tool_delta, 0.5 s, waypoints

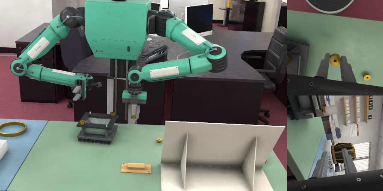R -321 679 1759, -13 0 -99, 0 -100 0, 30. L -17 719 1616, 0 100 1, 100 0 -8, 23. Base. Camera 805, 1 35 93, 100 -4 0

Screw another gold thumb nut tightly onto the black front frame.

R500500500 L496385456500500434477 B500500500
